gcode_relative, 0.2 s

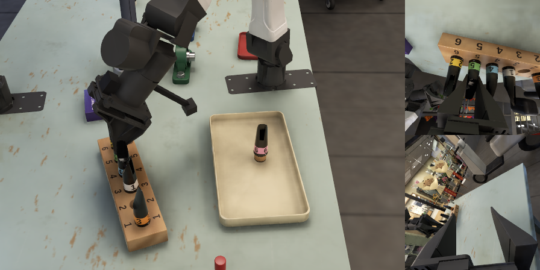R 278 -365 122, 85 47 -25, 24 -76 -61, 75. L 296 -28 70, 15 -65 -75, 98 22 0, 21. Camera 972 61 681, -74 7 -67, 11 99 -2

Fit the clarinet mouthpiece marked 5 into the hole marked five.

T2 G91 G1 X-0.5 Y0.4 Z-1.6 A0.3 B0.0 C0.0 S36.1
